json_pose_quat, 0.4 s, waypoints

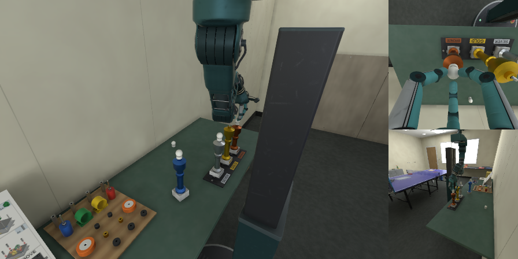R 167 -510 256, 0 0 -100, 48 88 0, 26, tips 0 -22 153, 17 10 152, -19 11 153. Base. Camera -135 461 697, 47 -75 -47, -85 -53 1
{"arm": {"position": [0.167, -0.510, 0.256], "rotation": [0.001, -0.250, -0.968, -0.001], "gripper": 0.026, "thumb": [0.000, -0.022, 0.153], "index": [0.017, 0.010, 0.152], "middle": [-0.019, 0.011, 0.153]}, "base": [0.000, 0.000, 0.000]}

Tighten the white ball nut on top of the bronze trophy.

{"arm": {"position": [0.167, -0.509, 0.256], "rotation": [-0.001, -0.004, -1.000, 0.001], "gripper": 0.024, "thumb": [0.000, -0.021, 0.152], "middle": [-0.017, 0.011, 0.152]}}
